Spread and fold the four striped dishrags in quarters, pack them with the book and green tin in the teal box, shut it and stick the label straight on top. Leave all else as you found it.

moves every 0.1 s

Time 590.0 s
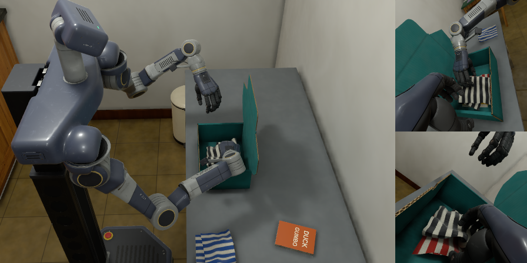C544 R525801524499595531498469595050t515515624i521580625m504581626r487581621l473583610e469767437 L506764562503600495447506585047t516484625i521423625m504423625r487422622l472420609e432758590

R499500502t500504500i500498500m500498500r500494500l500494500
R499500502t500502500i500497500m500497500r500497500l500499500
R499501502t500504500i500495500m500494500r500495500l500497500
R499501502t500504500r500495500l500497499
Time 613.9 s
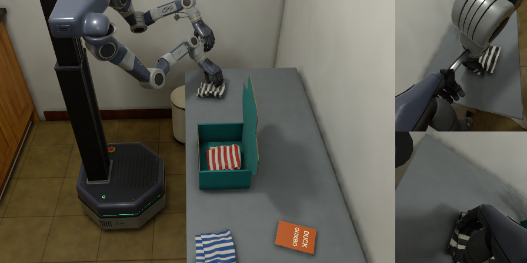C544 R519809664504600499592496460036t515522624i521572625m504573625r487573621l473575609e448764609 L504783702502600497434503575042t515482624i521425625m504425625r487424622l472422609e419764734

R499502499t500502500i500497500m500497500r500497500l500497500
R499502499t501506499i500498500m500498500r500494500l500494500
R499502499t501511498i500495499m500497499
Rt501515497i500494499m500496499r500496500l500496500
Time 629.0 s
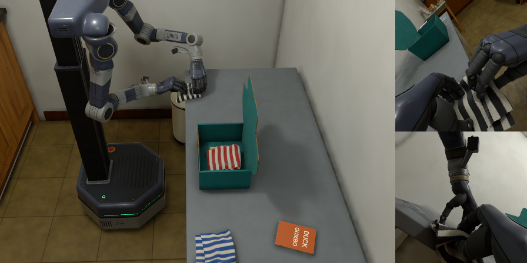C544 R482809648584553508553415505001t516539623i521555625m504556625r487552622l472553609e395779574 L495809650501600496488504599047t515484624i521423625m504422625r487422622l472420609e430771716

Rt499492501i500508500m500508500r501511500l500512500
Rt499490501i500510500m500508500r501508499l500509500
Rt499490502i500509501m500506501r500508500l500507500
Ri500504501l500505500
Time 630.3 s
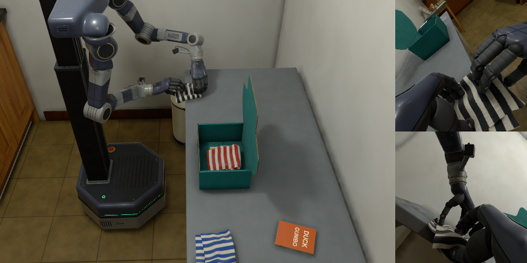C544 R477810647584553508553415505036t515522625i521573626m504573626r487573622l472575609e393779573 L496809650500600497488503599047t517484625i521423625m504422625r487422622l472420609e431770717

R488503498t500497500i500503500m500504500r500504500l501503500 L505501500
R488503498t500493500i500506500m500507500r500507500l500507500e494499499 L505501500t498500500
R488503499t500497500i500503500m500504500r500504500 L506501500
R488503499t500493500i500507500m500506500r500506500l500507500 L506501500
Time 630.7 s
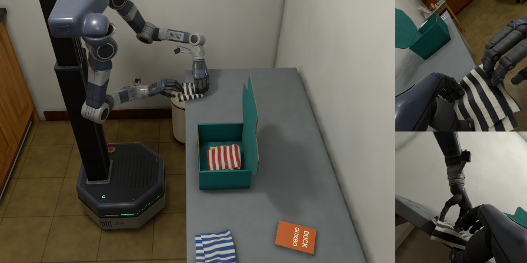C544 R471811647584553508553415505048t515516625i521578626m504580626r487580622l472582610e391778572 L498809651500600497488503599047t516484624i521423625m504422625r487422622l472420609e433769717

R488503499t500497500i500503500m500503500r500503500l501504500 L506501500t498500500i500499500
R490502499t500493500i500507500m500506500r500506500l500505500 L505501500t498500500
R493502499t500493500i500506500m500506500r500506500l500505499 L504501501
R496501499 Lt498500500
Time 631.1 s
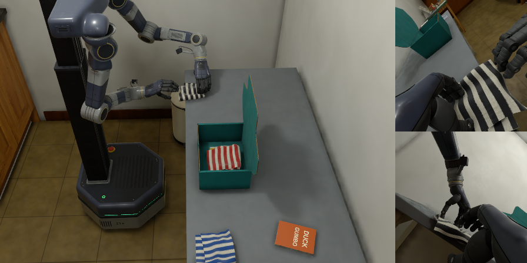C544 R467812647584553508553415505062t515509625i521586626m504586626r487586622l472589609e390778571 L501809651500600497488503599047t515484624i521422625m504422625r487422622l472420609e435768717

L501501500t498500500
hold
hold
R499500500t500499500i500502500m500501500r500502500l500503499 L500500500
R498500499t500498500m500502500 L500497500
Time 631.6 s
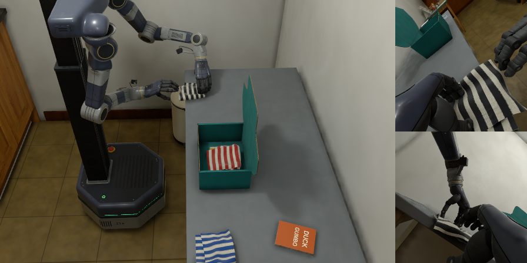C544 R467812647584553508553415505068t515505625i521589626m504588626r487589622l473590609e390778571 L501809651500600497488503599047t514484624i521422625m504422625r487422622l472420609e435768716

R496501499t500496500i500504500m500504500r500504500l499505498 L500494500500501500500
R493501499 L500489500500503500500
R492502499t500496500i500503500m500504500r500504500l500503499 L500486500499504500500t501500500
R493502499 L500489499500506500500
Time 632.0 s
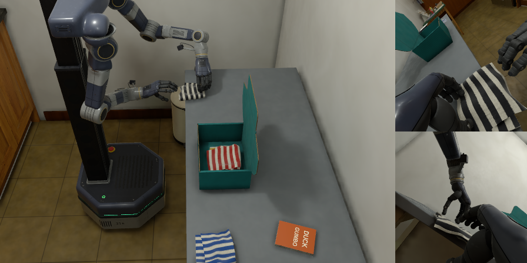C544 R464813646584553508553415505077t514501625i521592626m504593626r487593622l473593608e390778571 L501804651500600496493504600047t514484624i521422625m504422625r487422622l472420609e437767717

R494501499i500502500l500504499 L500492498500508500500t501499500r500502500l501502500
R495500499 L500494498500510500500i500501500r500501500l501500500
R496500500t501499500 L499496497500512500500i499500500
R497500500 L498496496500514500500i500501500m500501500
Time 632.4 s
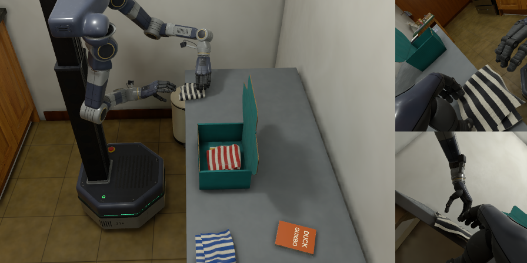C544 R463814646584553508553415505079t515499625i521594626m504594626r487594622l473594607e390778571 L501802650499600496510504599047t515484624i521422625m504422625r487423622l473420609e443763717

R498500499i500501500m500501500r500501500l499502499 L499496495500516499500m500500501l500501500
R497500499 L499497495500517499500m500501500
Rt500499500m500501500r500501500l499503499 L498498494500517500500t500499500m501500500e520486495
R498500500 L498498494500518500500m500501500
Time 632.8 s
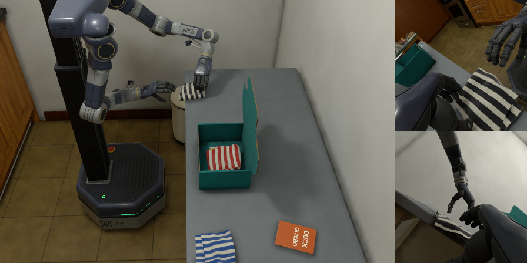C544 R462814646584553508553415505081t515498625i522595626m504595626r487595622l472594607e389778570 L501801647499600496535504593046t515483624i521423625m504423625r487423622l473421609e450758715

R498500500i499501500m500501500r500501500 L498498494500518500500
R498500500 L498498494500517500500i500501500m500501500
L498498494500517500500
R498500500 L498499495500517500500
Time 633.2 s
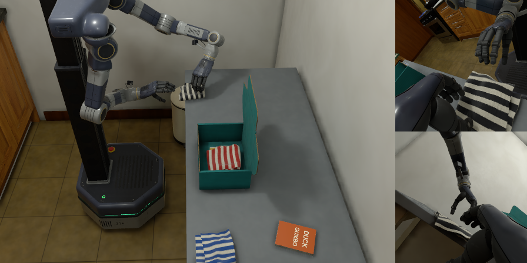C544 R462814646584553508553415505083t515498625i521596626m504595626r487596622l472597606e389778571 L500801645498600497559504580044t515483624i521424625m504424625r487423622l473421609e458753710

L498500495500517500500r500501500
R498500500 L497500495500517500500
R497500500 L496500495500517500500
L496501495500517500500
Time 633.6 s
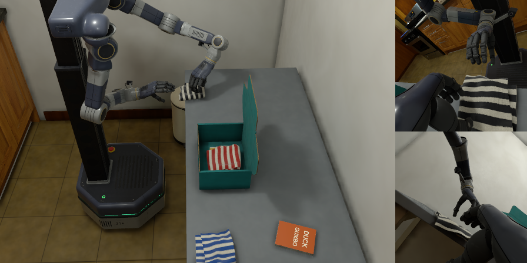C544 R461814646584553508553415505083t515498625i521596626m504595626r487596622l472597606e390778571 L499801643497600497578504562044t515483624i521424625m504424625r487424622l473421609e463749703

R498500499 L497501495500517500500t500499500l500501500
R498500499 L496502496500517499500t501495499i500502500m500501500
R498500500 L496502496501517499500t500499500i500501500
L496503496501516500500
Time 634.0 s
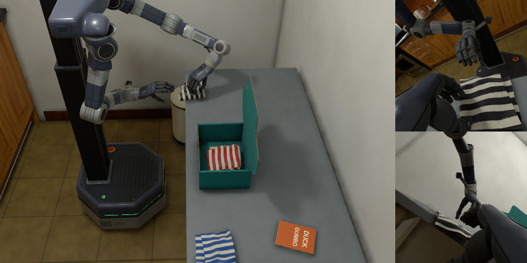C544 R460814646584553508553415505083t515498625i521596626m504595626r487596622l472597606e389778570 L498802641497600498592503539041t515480624i521425625m504424625r487424622l473422609e467745696

L496503497500514500500
R499499500 L496504498500512500500
L497505498500510500500
R498500500 L497507499500508500500
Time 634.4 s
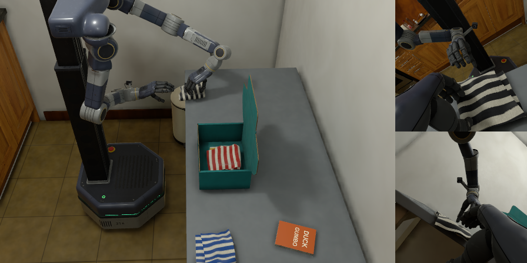C544 R460814646584553508553415505083t515498625i521596626m504595626r487596622l472597606e389778570 L497804640496600499597504522042t515482624i521425625m504425625r487424622l473422609e468743690

L497510499500506500500
L498510500500504500500
L499508500500503499500
Le502497498
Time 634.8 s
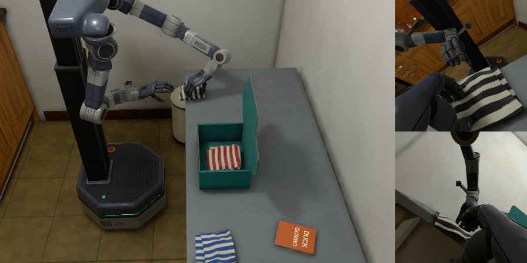C544 R460814646584553508553415505083t515498625i521596626m504595626r487596622l472597606e389778570 L497808640497600499599503516042t515482624i521425625m504425625r487424622l473422609e468743687

L498501500500500500500
hold
hold
hold
L500501500
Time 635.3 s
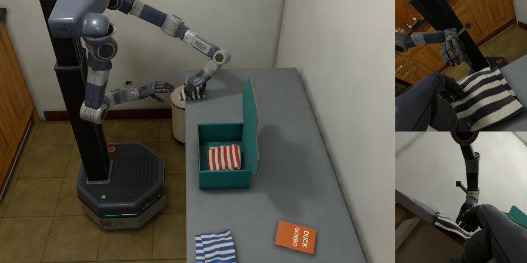C544 R460814646584553508553415505083t515498625i521596626m504595626r487596622l472597606e389777570 L496809640496600499599504517042t515482624i521425625m504425625r487424622l473422609e469742687

L501501500
L502500501
L504500501
L505500502501498500500
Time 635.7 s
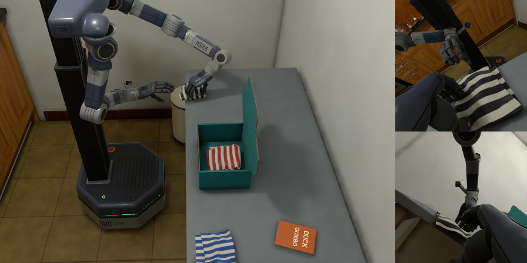C544 R460814646584553508553415505083t515498625i521596626m504595626r487596622l472597606e389777570 L498809640496600499598504517042t515481624i521425625m504425625r487424622l473422609e469742685

L506500503501496500500m500501501
L508501504500494499500
L510501504500492499500t501501500
L512500506500489500500
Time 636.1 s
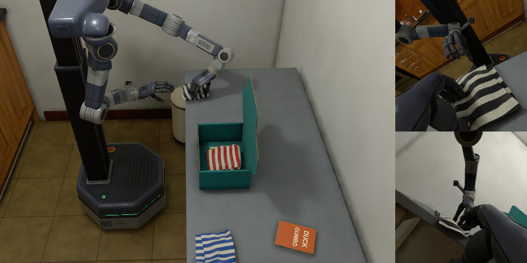C544 R460814646584553508553415505083t515498625i521596626m504595626r487596622l472597606e389777570 L502809642497600499596503528041t515481624i521425625m504425626r487424622l473422609e470740684

L513500506500487500500m500500499
L512500506500486500500
L510501506500486500500m500499499
L507501506500487500500m500499500
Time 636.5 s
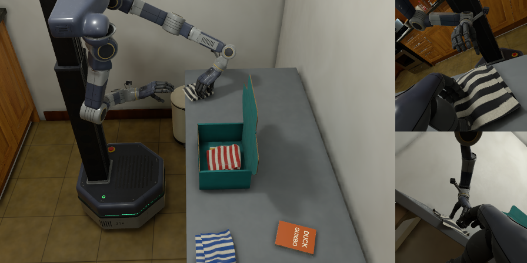C544 R460814646584553508553415505083t515498625i521596626m504595626r487596622l472597606e389777570 L508809644497600499588503547041t515480624i521425625m504425625r487424622l473422609e470739685

L504501506500488500500
L503501505500488499500t500502500
L502501505500488500500
L502501505499488500500t500503500
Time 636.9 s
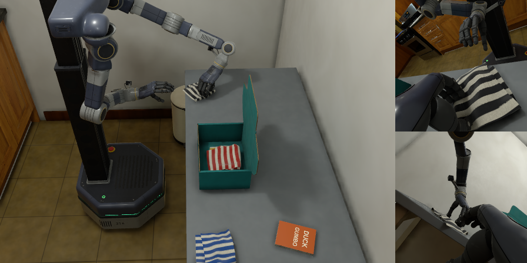C544 R460814646584553508553415505083t515498625i521596626m504595626r487596622l472597606e389777570 L510809646497600498578503563041t515481624i521425625m504425625r487424622l473422609e469742692

L501501504500487500500t500503501
L501501504500487500500
L501501504500487500500t501503501
L501502504500487500500
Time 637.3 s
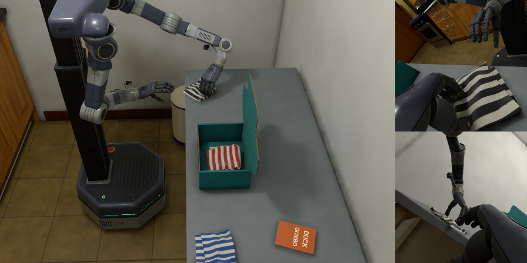C544 R460814646584553508553415505083t515498625i521596626m504595626r487596622l472597606e389777570 L511809648498600498564503577042t514481625i521425625m504425625r487424622l473422609e466746699

L500502504500487500500
L500501505500487500500
L500501504500487500500t502503500
L499502503500487500500
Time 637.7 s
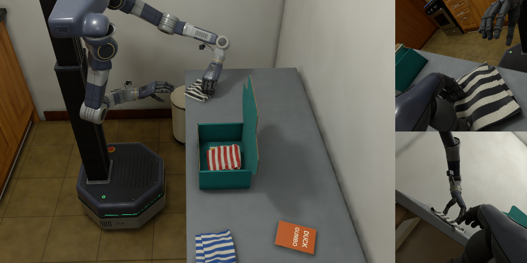C544 R460814646584553508553415505083t515498625i521596626m504595626r487596622l472597606e389777570 L512809649499600497547503588042t514482624i521425625m504425625r487424622l473422609e462750705

L498502503500487501500
L497501503499487501500
L497501503499487500500t502502500
L496501504500486500500
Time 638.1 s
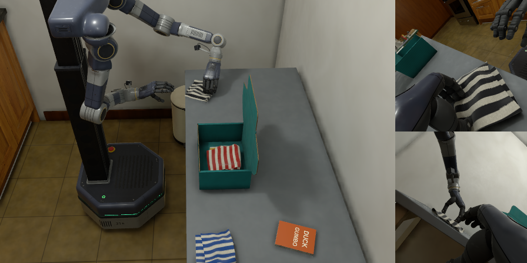C544 R460814646584553508553415505083t515498625i521596626m504595626r487596622l472597606e389777570 L512809650499600496528504596043t515482624i521425625m504425625r487424622l473422609e456755710

L495501503500486500500
L494501502500486500500t502502501
L493502502500486500500
L492502502500487500500t502501501
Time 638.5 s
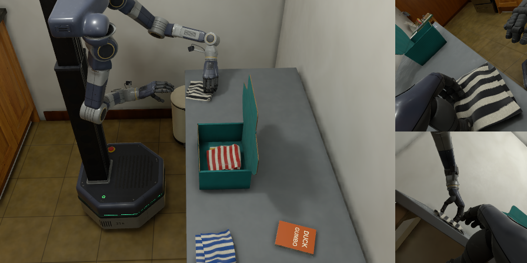C544 R460814646584553508553415505083t515498625i521596626m504595626r487596622l472597606e389777570 L510809652501600496507503600043t515482625i521425625m504425625r487424622l473422609e449760714

L491501502500488501500
L491501501500489501500
L491502500500490500500
L490502499500491500500
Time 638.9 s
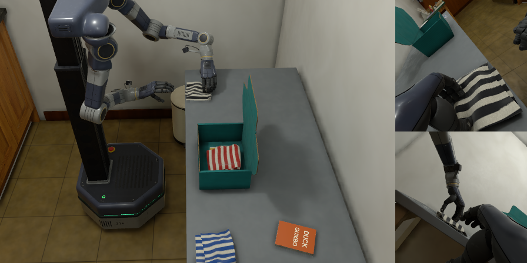C544 R460814646584553508553415505083t515498625i521596626m504595626r487596622l472597606e389777570 L507809652501600497490503599043t515482625i521425625m504425625r487424622l473422609e441765716

L489501499500493500500t503501500
L488501499500495500500
L488501499500496500500t502500500
L488501499500497501500
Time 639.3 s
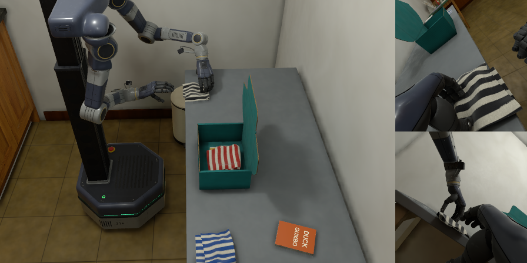C544 R460814646584553508553415505083t515498625i521596626m504595626r487596622l472597606e389777570 L503809652501600497482503598042t516482625i521425625m504425625r487424622l473422609e435769716

L488501498500498501500
L489501499500498500500t501500500
L490501499
L492501499500499500500
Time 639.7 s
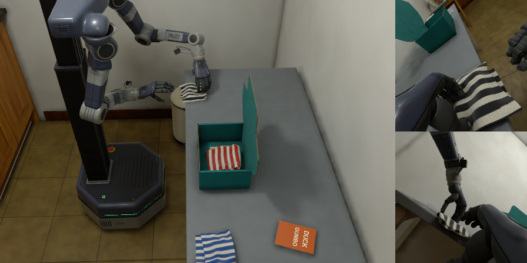C544 R460814646584553508553415505083t515498625i521596626m504595626r487596622l472597606e389777570 L500809652501600497479503598042t515481625i521425625m504425625r487424622l473422609e430771715

L493501499
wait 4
Lt501501499
hold
hold
Lt500501500
L498500499
Lt500501501
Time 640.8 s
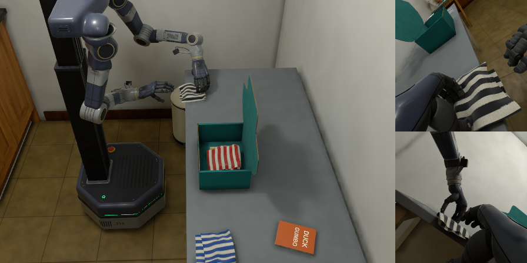C544 R460814646584553508553415505083t515498625i521596626m504595626r487596622l472597606e389777570 L499809652501600497478503598042t515482624i521425625m504425625r487424622l473422609e429772715

R499502500500500499500 L498500499t500500501r500503500l500503500
R499504500 L497500500t500495500i500503500m500501500r500506500l500506500
R498506500500500498500 L496500500t501490499i500505500m500503500
R498508500501500498500 L495500499r500504500l500504500
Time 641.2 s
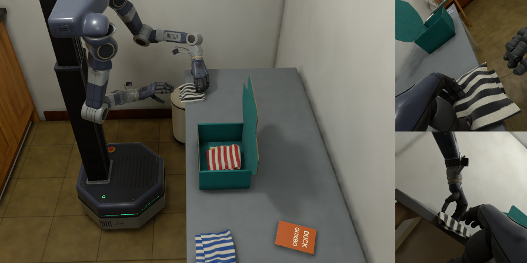C544 R460816646585552508551414505083t515498625i521596626m504595626r487596622l472597606e391778571 L498809652501600497478503598037t515478624i521427625m504426625r487429622l473427609e428772715

R498509500501500498500 L495500499t501495500m500503500r500503500l500503500
R498509500500500498500 L495500499t500499500i500502500m500503500r500504500l500504500
R498508501500500498500 L495500500r500504500
R498508500500500498500 L495500500t500501500m500502500r500503500l500503500
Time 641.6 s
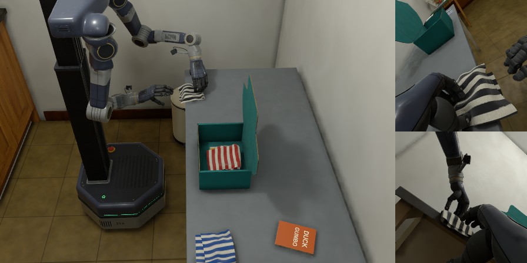C544 R459820646587549508549413504083t515498625i521596626m504595626r487596622l472597606e395779574 L496809652501600497478503598029t515474624i521430625m504429625r487433622l473431609e426773714

R498507500500500498500 L496500500r500502500
R498505500 L497500500l500502500
R499502500500500499500 Lt500501501
hold
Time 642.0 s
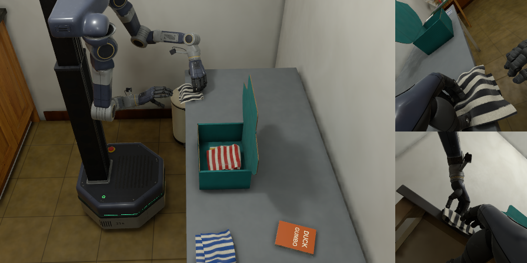C544 R459822646588547508547412504083t515498625i521596626m504595626r487596622l472597606e399780575 L495809652501600497478503598029t515474624i521431625m504430625r487435622l472433609e425773714

L499500499
Li500501500m500501500r500501500l500501500
Rl500501500
R500499499 Lm500502500r500501500
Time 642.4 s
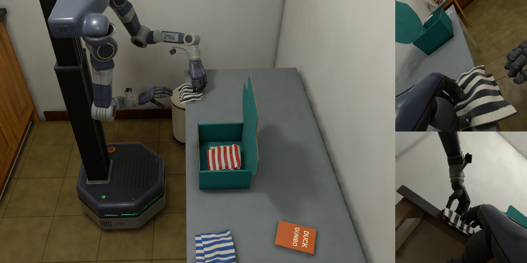C544 R459822646588547508546412504083t515498625i521596626m504595626r487596622l472596606e399780575 L495809652501600497479503598029t515475624i521431625m504431625r488436622l472434609e425773714

R501498499500500499500t500499500m500501500r500501500 Li500501500r500501500l500501500
R502497500500500498500
R503496500500500498500i500501500l500502499 Lr500501500
R504495500501500497500 Lt501499500
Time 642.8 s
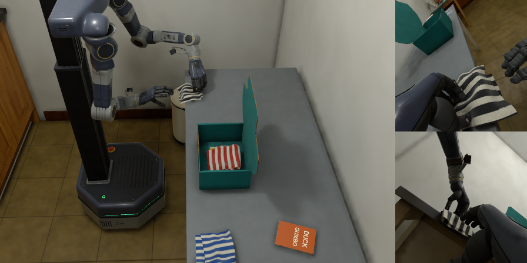C544 R460820646589544508544410504084t515497625i521596626m504596626r487597622l472596607e399780575 L495809652501600497479503598028t515475624i521432625m504431625r488437622l472435609e425773714

R504495500501500497500t500499500m500501500r501501499
R505494500500500496500
R507493500500500496500i500501500m500501500r500501500 Li500501500m500501500
R507494500500500497500r500501500
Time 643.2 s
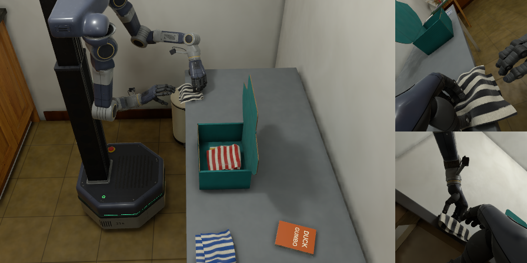C544 R463818647591540509539408504086t515496624i521598626m504597626r488598622l472596607e400780576 L495809652501600497479503598028t515474624i521432625m504432625r488437622l472435609e425773714

R507494500501500497500t500499500m500501500r500501500l500503499 Ll500501500
R507494500501501496500 Lr500501500
R507494500500500497500 Lm500501500
R508495500500500497500
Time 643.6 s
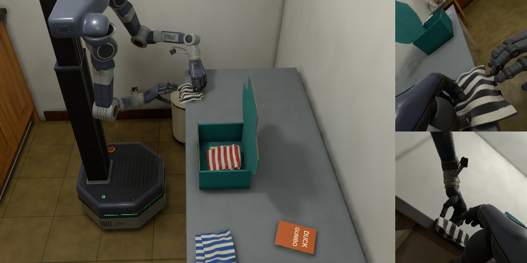C544 R467815647593535509535406503088t515495624i521598626m504598626r488598621l472599605e400780576 L495809652501600497479503598027t515474624i521433625m504432625r488438622l472436609e425773714

R508495499t500501500
R508494500500500497500t500505501i500498501m500499500
R508495500500500497500t501500500i500501500m500501500r500499500l500499500
R508495500501500498500t500505501i500498500m500499500
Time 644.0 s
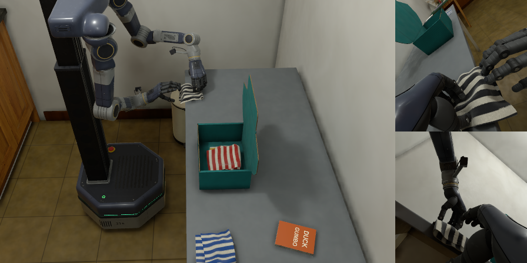C544 R471813647595531508531405503085t515497625i521598626m504598626r488598621l472598605e401780577 L495809652501600497479503598027t515474624i521433625m504432625r488438622l472436609e425773714

R508495500501500498500t500499499i500500499l500501500
R509496500500500498500t500502500i500501500l500500501
R509496500500500498500t500507501i500498501m500498500r500499500
R509497500500500498500t500499500i500499500m500499500
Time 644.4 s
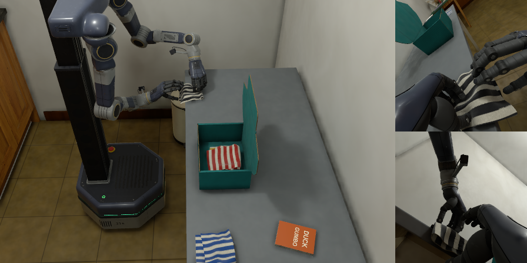C544 R475811647595529508528404502079t515502625i521596626m504596626r488597621l473596606e402781578 L495809652501600497479503598027t515474624i521433625m504432625r488438622l472436609e425773714

R509498500t500499499i500498499m500498499r500497500l500499501
R510499500i500499499r500498500
R510499500t500503500i500501500m500499500r500496500l500498501
R510500500t500502500i500497500m500497500l500499501
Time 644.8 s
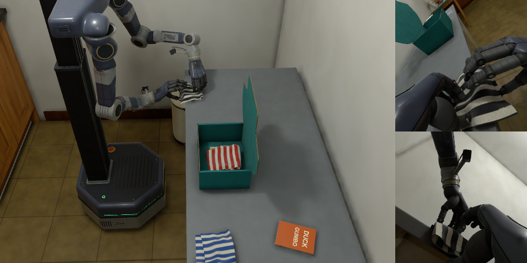C544 R480811647596528508528404502079t515501625i521596626m504594625r488594621l473595607e404781579 L495809652501600497479503598027t515474624i521433625m504432625r488438622l472436609e425773714

R510500500t500506500i500496500m500498500l500498501
Rt500512500i500493500m500496500
R501499499t500499500i501500500m500499500
Lt500499500
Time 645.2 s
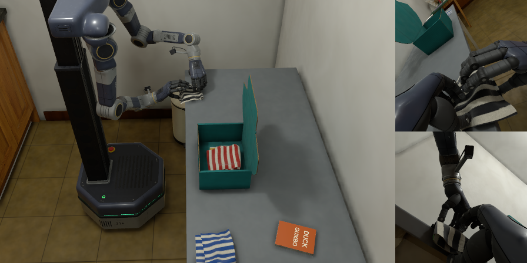C544 R482811647596528508528404503070t515506625i521591626m504591625r488593621l473593608e405781579 L495809652501600497479503598027t515474624i521433625m504432625r488438622l472436609e425773714

R499500500t500502500i500496500m500495500r500494500l500495501
Rt500503500i500496500
R499499500i500496500m500495500r500495500l500495501
Rt500499500i500501500m500500501r500495500l500497500 Li500501500
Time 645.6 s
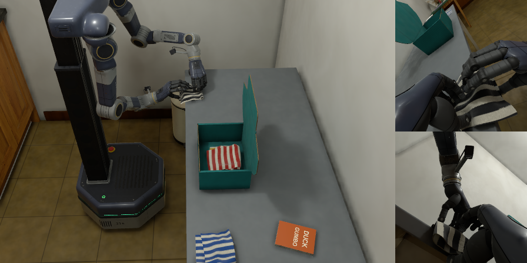C544 R482811647596528508528404503064t515507625i521587626m504586625r488586621l473587609e405781579 L495809652501600497479503598027t515474624i521433625m504432625r488438622l472436609e425773714

Rt500504500i500498500m500499500r500495500l500496500
Rt500502500i500497500m500497500r500499500l500499500 Lm500502500
Rt500503500i500498500m500498500r500498500l500498500
Rt500510499i500494500m500496500r500497500l500497500 Ll500501500
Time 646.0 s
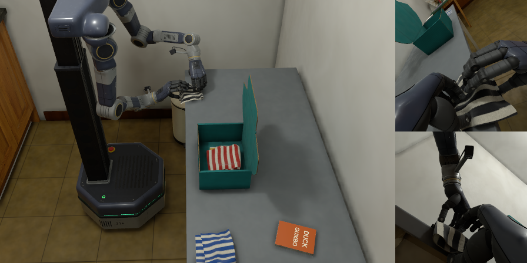C544 R482811647596528508528404503059t515510625i521585626m504584625r488583621l473584609e405781579 L495809652501600497479503598026t515474624i521434625m504433626r488438622l472436609e425773714

Rt500502500i500499500m500499500 Lr500501500
Rt500498500r500502500l500503500
R498499500t500504500i500493500m500492500r500495500l500494500
R496498500t500504500i500489500m500490500l500495500
R495498499t500511500i500488500m500488500r500488500l500488500
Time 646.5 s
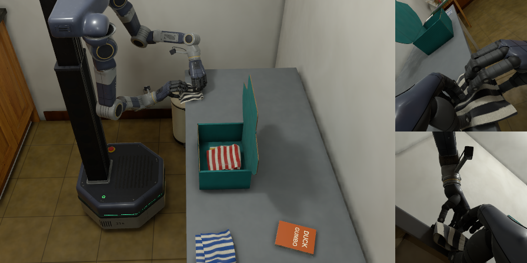C544 R481810647596528508528404503046t515516625i521577626m504576625r488578621l473578609e404781579 L495809652501600497479503598026t515474624i521434625m504433626r488439622l472437609e425773714

R496498499t500501500i500499500m500499500r500493500l500495500
R497498499t500506499i500498499m500499499r500494500l500494500 Lt501498500
R498498500t500502500i500495500m500496500
R498498500t500511500i500488500m500488500r500490500l500489500
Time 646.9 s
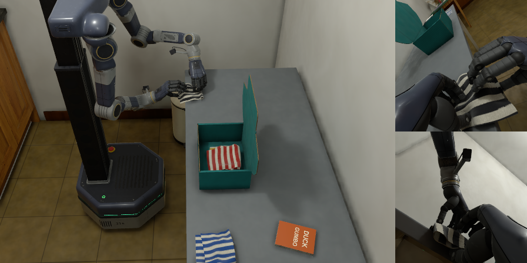C544 R480810647596528508528404503035t515522624i521571625m504572625r488569621l472571609e403781579 L495809652501600497479503598026t515474625i521434625m504433626r488439622l472437609e425773714

R498498500t500511500i500489500m500489500r500490500l500492500 Li500501500
Rt500511500i500494500m500495500r500495500
R499499499t500504500i500496500m500495500r500497500l500497500 Lm500502500
Rt500504500i500495500m500495500r500495500l500495500 Lr500501500l500501500
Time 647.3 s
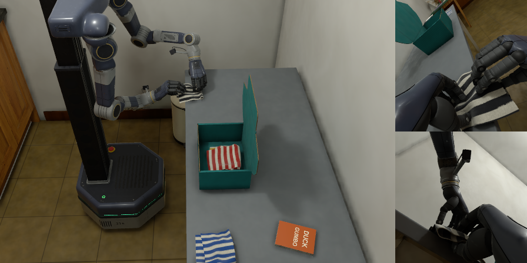C544 R480809647596528508528404503013t516533625i521561626m504561625r488561622l472563609e402781578 L495809652501600497479503598025t515474625i521434625m504433626r488439622l472437609e425773714

Rt499504500i500494500m500495500l500495500
Rt499505500i500494500m500495500r500495500l500495500 Lt500498500i500501500
Rt500505500i500494500m500495500r500495500l500495500
Rt500506500i500493499m500495500r500495500l500495500
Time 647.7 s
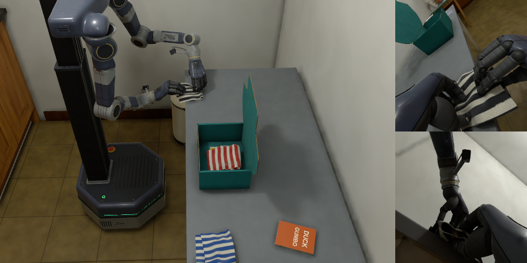C544 R480809647596528508528404503004t515536625i521555626m504555626r488554622l472556609e402781578 L495809652501600497479503598024t515473625i521435625m504433626r488440622l472438609e425773714

Rt500507499i500492498m500494499r500495500l500494500 Lm500502500r500501500l500501500
Rt500509499i500493498m500494499r500495500l501495500 Li500501500
Rt500506498i499496499m500498499r500496500 Lm500502499
Rt501514496i498493498m500497498 Lt500497499
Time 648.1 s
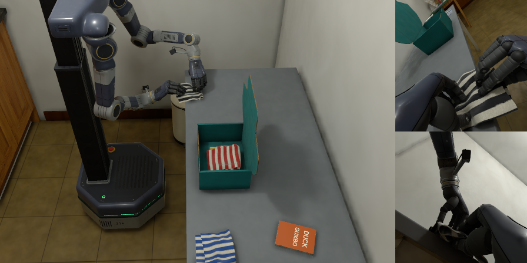C544 R480809647596528508528404503001t515536626i522553626m504552626r488548622l473550609e402781578 L495809652501600497479503598024t515473625i521435625m504434626r488441622l472439609e425773714

Rt502521493i498489496m501494497
Rt503524491i499487495m501493497
hold
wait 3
R499499500 L500498501t501500500r500499500l500499500
